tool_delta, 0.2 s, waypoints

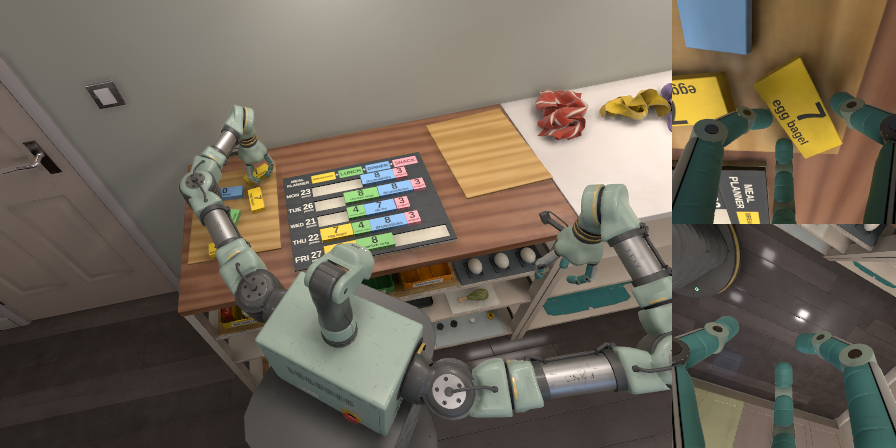R 439 875 498, 0 100 0, 100 0 10, 48, tips 0 -54 147, 18 11 147, -19 10 147. L -367 1008 1016, 0 100 0, -65 0 76, 49, tips 0 55 146, 18 -10 146, -18 -10 147. Base. Camera 1041, -8 79 61, 99 10 0

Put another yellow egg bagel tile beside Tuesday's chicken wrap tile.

R500501500500500500501t500500499i500500501m500500500 L500500503500500499490t500492501i493504501m508505500 B500500499
